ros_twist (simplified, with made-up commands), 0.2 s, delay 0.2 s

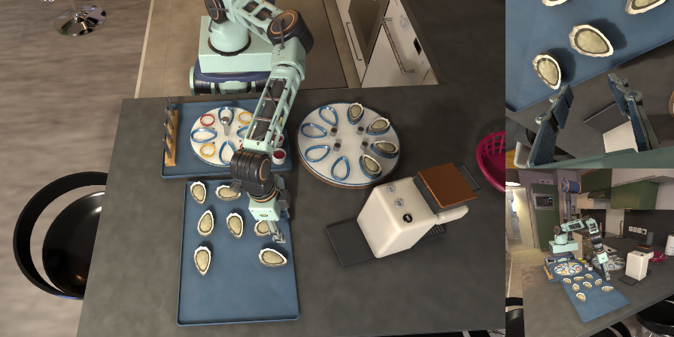R 682 139 87, 6 28 -96, -98 20 0, 60. Base. Camera 1064 61 973, -54 1 -84, 3 100 -1

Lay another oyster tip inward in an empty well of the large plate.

twist: {linear: {x: 0.107, y: -0.037, z: 0.003}, angular: {x: 0.16, y: -0.02, z: -0.11}}
gripper: {position: 0.060}
cmd_vel: {linear: {x: 0.000, y: 0.000}, angular: {z: 0.00}}
